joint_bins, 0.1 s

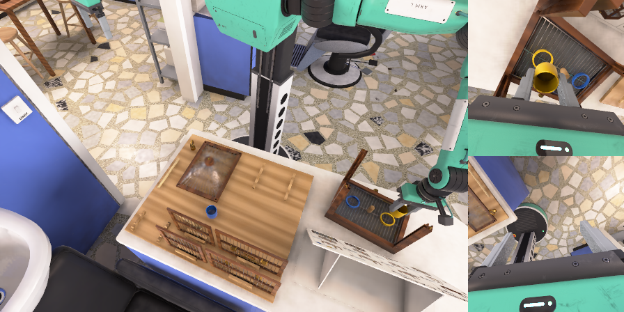R joints 105 69 -92 119 -79 98 -130, 475 -347 468, 0 0 -100, 0 -100 0, 110. L joints 71 104 -119 84 114 -44 -6, 225 754 125, 6 -11 -99, 47 -87 13, 38. Torso joints 880. Base. Camera 840 585 930, -44 -39 -81, -65 76 -2

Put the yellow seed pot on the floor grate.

128 128 128 128 128 128 128 255 128 122 119 123 138 135 122 79 128 128 128 128
